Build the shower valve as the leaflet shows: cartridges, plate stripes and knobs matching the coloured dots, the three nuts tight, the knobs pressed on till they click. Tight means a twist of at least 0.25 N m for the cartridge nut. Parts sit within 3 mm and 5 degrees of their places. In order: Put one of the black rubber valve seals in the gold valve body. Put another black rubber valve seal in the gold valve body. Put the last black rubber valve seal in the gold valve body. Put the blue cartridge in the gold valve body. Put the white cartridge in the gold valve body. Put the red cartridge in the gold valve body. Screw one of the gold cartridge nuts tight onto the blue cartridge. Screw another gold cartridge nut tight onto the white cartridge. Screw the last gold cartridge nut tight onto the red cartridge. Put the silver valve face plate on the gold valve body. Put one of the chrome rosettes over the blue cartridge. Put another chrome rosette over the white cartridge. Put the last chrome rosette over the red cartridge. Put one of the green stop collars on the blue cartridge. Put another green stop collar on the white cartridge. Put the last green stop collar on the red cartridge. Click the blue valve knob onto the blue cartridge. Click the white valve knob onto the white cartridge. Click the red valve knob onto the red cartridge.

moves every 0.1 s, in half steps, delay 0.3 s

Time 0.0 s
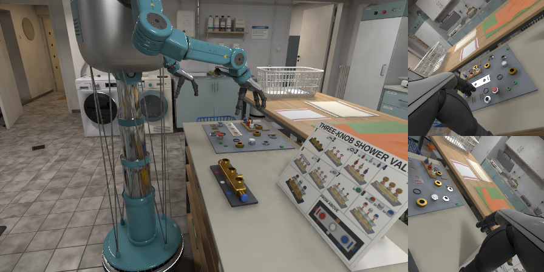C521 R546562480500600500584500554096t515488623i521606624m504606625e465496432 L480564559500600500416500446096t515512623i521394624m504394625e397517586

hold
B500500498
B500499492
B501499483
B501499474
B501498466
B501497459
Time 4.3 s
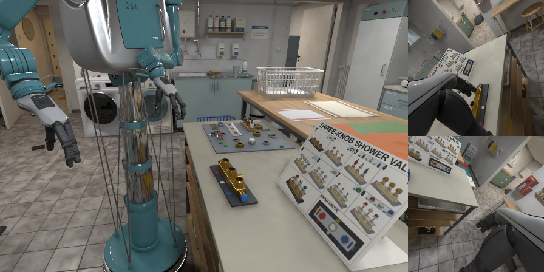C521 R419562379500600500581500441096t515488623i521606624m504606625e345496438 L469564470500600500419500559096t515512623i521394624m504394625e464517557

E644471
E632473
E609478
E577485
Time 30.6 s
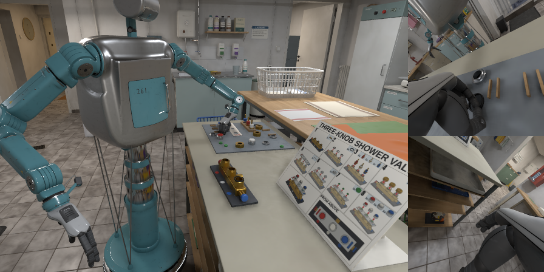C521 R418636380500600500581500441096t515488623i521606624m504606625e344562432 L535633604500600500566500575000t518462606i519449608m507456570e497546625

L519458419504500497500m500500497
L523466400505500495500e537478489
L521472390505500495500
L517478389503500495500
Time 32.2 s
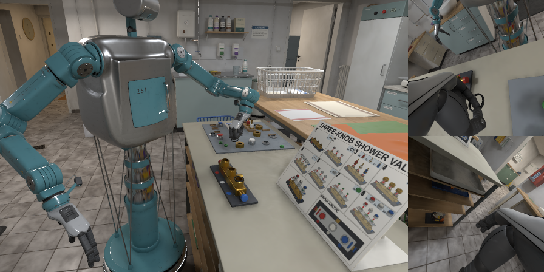C521 R418636380500600500581500441096t515488623i521606624m504606625e344562432 L543612526512598515565480574000t518462606i519449608m507456565e518559596

L482496387505500493500
L480496388505500493500
L476498388503500494500
L473500391503500495500
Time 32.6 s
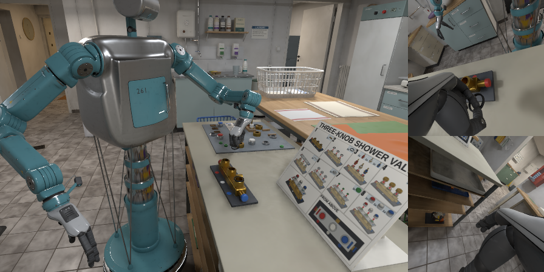C521 R418636380500600500581500441096t515488623i521606624m504606625e344562432 L541611504516597519564475573000t518462606i519449608m507456565e522565574

L473500395505500495500
L475502409503500495500
L480504432501500496500
L488510459501500496500
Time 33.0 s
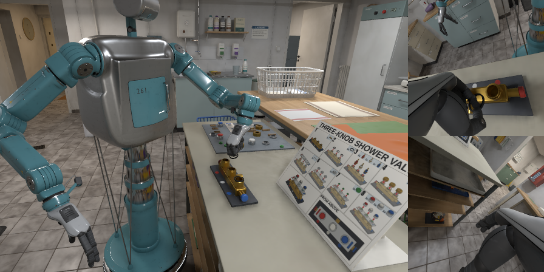C521 R418636380500600500581500441096t515488623i521606624m504606625e344562432 L536611478519595524563469572000t518462606i519449608m507456565e522565551

L494516483
L499516496
L500510500498500500500
hold
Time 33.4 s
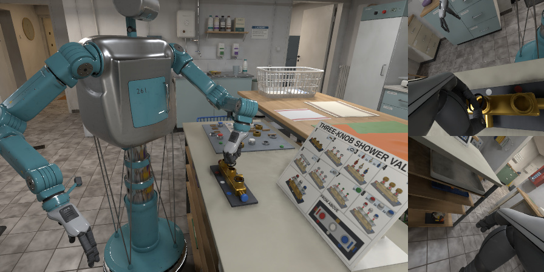C521 R418636379500600500581500441096t515488623i521606624m504606625e344562432 L533612466522594526562466571000t518462606i519449608m507456565e519562536

hold
L500504502
L500508500
L500510502
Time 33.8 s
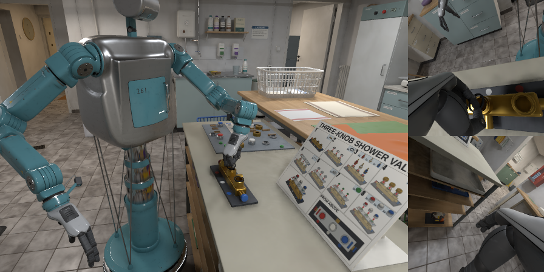C521 R418636380500600500581500441096t515488623i521606624m504606625e344562432 L533614465522594525562466571000t518462606i519449608m507456565e519563535

L500510502
L503514504
L505516505
L505510505
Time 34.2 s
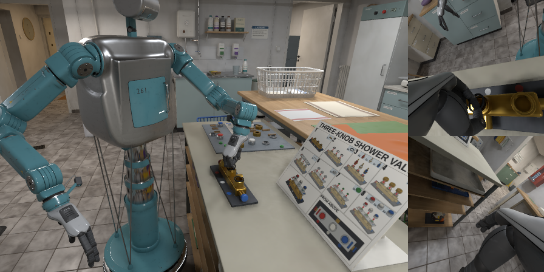C521 R418636380500600500581500441096t515488623i521606624m504606625e344562432 L533615466522594525562466571000t518462606i519449608m507456565e518563535

L505504505
hold
hold
Li500503499
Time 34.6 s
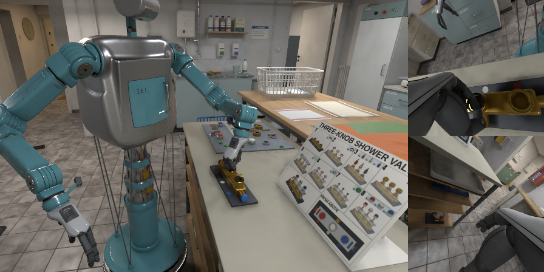C521 R418636380500600500581500441096t515488623i521606624m504606625e344562432 L533618466522594525562466571000t518462606i519449608m507456565e518564536

L502498500t500499500i500501500
L502496500t500501500i500499500
Lt500502500i500499500
L500492500t500503500i500498500
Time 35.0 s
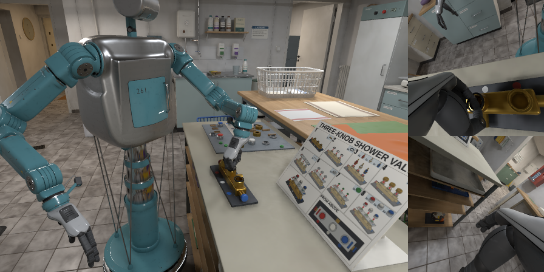C521 R418636380500600500581500441096t515488623i521606624m504606625e344562432 L533618467522594525562466571000t518462606i519449608m507456565e518564536

L500486500t500503500i500498500
L500480500t500506501i499493499m500500501
L500476500498500502500t500505500i499491499m500501505
L500466502493500507500t500502500m500500506
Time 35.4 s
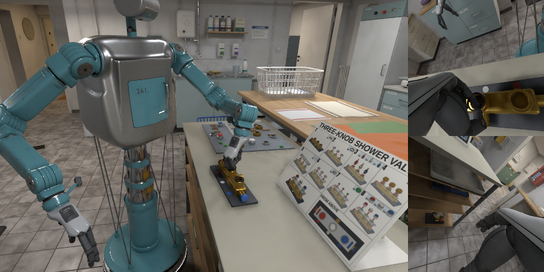C521 R418636380500600500581500441096t515488623i521606624m504606625e344562432 L534617467522594525562466571000t518464606i519447609m507456565e518563536

L502458502488500512500m499500506
L503450504480500519500m499500504
L503446504477500521500m500500503
L503448504477500521500m500500502
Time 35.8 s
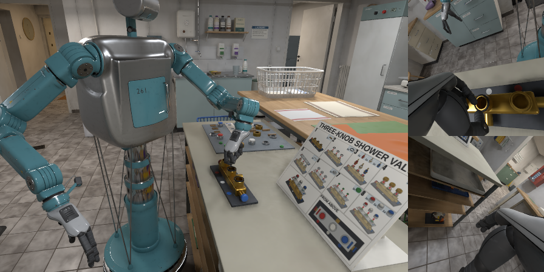C521 R418636379500600500581500441096t515488623i521606624m504606625e344562432 L534610467520596522563471572007t518469607i518438608m507456570e520563537

L505454503480500519500
L502468502486500514500
L502482502491500507500
L500492502
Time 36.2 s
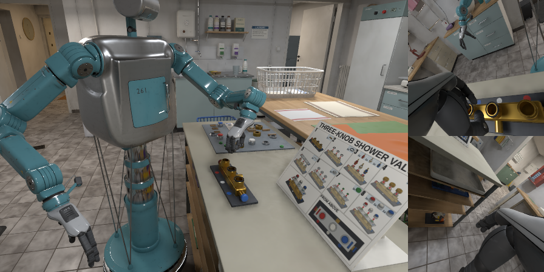C521 R418636380500600500581500441096t515488623i521606624m504606625e344562432 L534601467507599508565489575006t518468607i518437608m506457574e522563543

hold
hold
hold
B498502500
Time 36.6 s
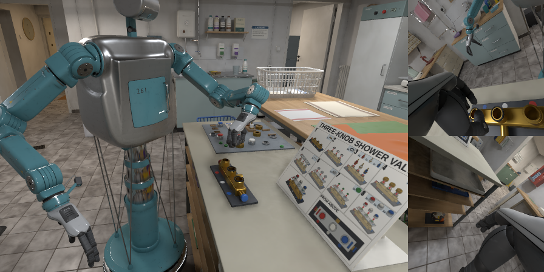C521 R418636380500600500581500441096t515488623i521606624m504606625e344562432 L534596467501600500566499575006t518468607i518437608m506457574e522563545

B492509500
B483518500
L501498504498500500500 B473527500
B466534500
B461539500
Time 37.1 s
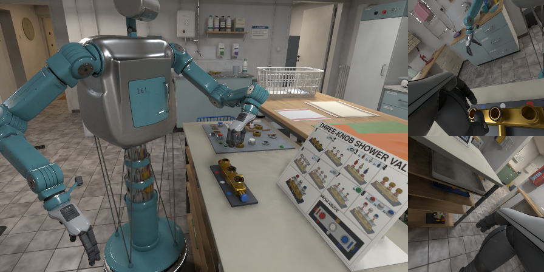C521 R418636382500600500581500441096t515488623i521606624m504606625e344562434 L534596470500600501566499575006t518468607i518437608m506457574e522563547

B458543500
B456545500
B456544500
B459541500
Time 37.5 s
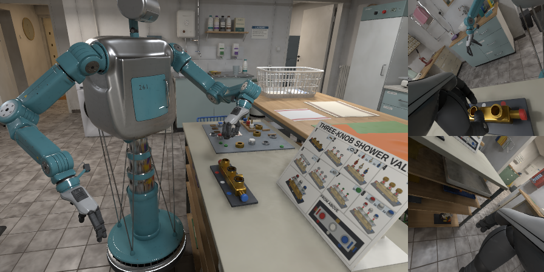C521 R415636404500600500581500441096t515488623i521606624m504606625e341562454 L530596491500600500566500575006t518468607i518437608m506457574e519563566

B464537500
B470531500
B478523500
B487513500
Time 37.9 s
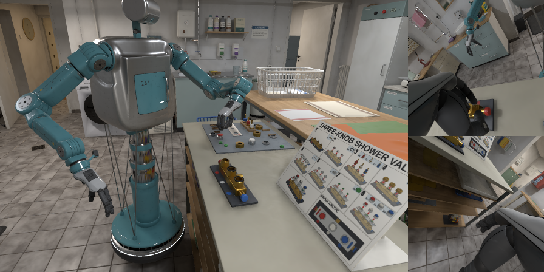C521 R411636431500600500581500441096t515488623i521606624m504606625e337562481 L526596518500600500566500575006t518468607i518437608m506457574e515563593

B495505500
hold
hold
hold
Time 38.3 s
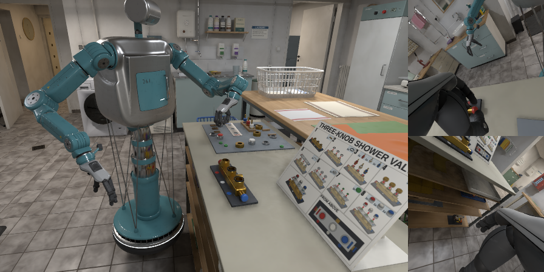C521 R409635443500600500581500441096t515488623i521606624m504606625e335562495 L525596530500600499566500575006t518468607i518437608m506457574e513563608

hold
hold
hold
E490500
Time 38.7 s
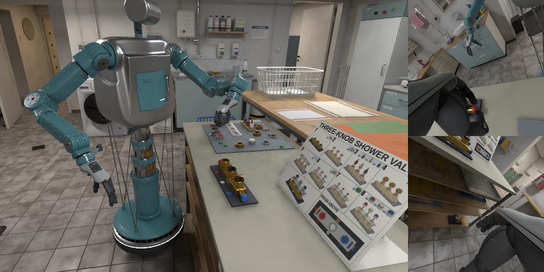C521 R409636443500600500581500441096t515488623i521606624m504606625e335562495 L525596530500600500566500575006t518468607i518437608m506457574e513563608

E466500
E436500
E416500
E417500
E439500
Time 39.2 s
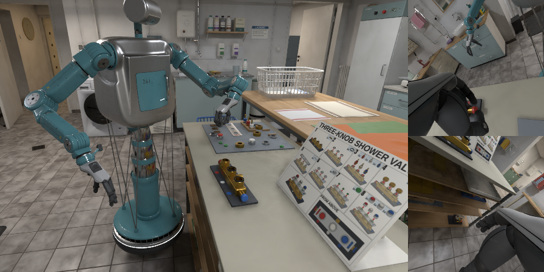C521 R409636443500600500581500441096t515488623i521606624m504606625e335562495 L525596530500600500566500575006t518468607i518437608m506457574e513563608

hold
hold
hold
hold
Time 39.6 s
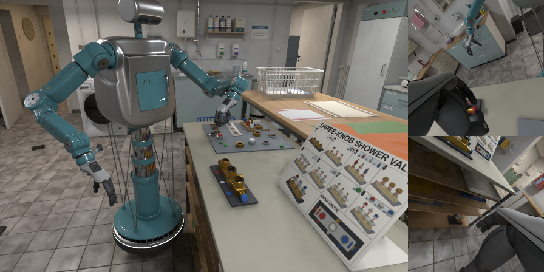C521 R409636443500600500581500441096t515488623i521606624m504606625e335562496 L525596530500600500566500575006t518468607i518437608m506457574e513563608

hold
hold
L513500513500494500500
L528498529500486500500
L548500550500476500500
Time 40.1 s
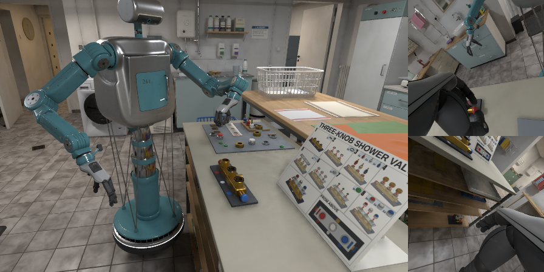C521 R409636443500600500581500441096t515488623i521606624m504606625e335562496 L525596530500600500566500575006t518468607i518437608m506457574e513563608

L562502565500470500500
L570504576500464500500
L572504582500462500500
L569506586500462500500
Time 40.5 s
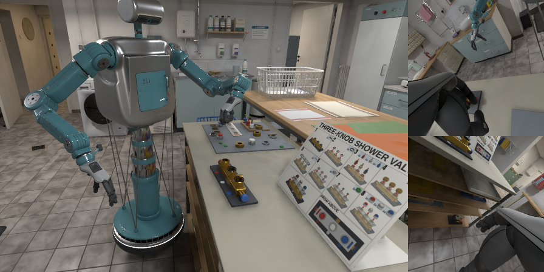C521 R409636443500600500581500441096t515488623i521606624m504606625e335562496 L530596536500600500558500581006t518468607i518437608m506457574e514563614

L568508587500462500500
L568508587500462500500
L564508590500462500500
L561510589500460500500
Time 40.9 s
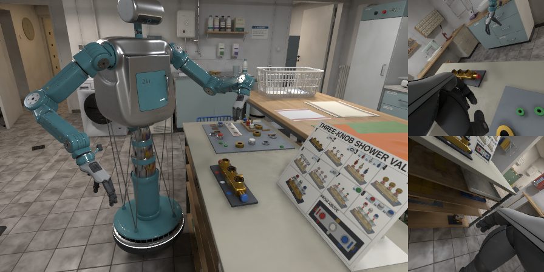C521 R409636443500600500581500441096t515488623i521606624m504606625e335562495 L547597555500600500531500595006t518468607i518437608m506457574e515564629

L558510591502460499500
L557512594502462499500
L556512595500462500500
L551514595500462500500
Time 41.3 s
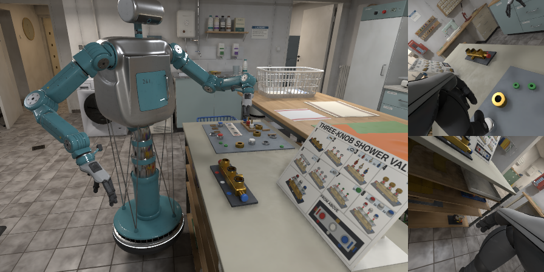C521 R409636443500600500581500441096t515488623i521606624m504606625e335562495 L559598572500600499506501600006t518468607i518437608m506457574e513563644

L550514596500462500500
L548516598502462499500
L545518600502460499500
L543520601500460500500
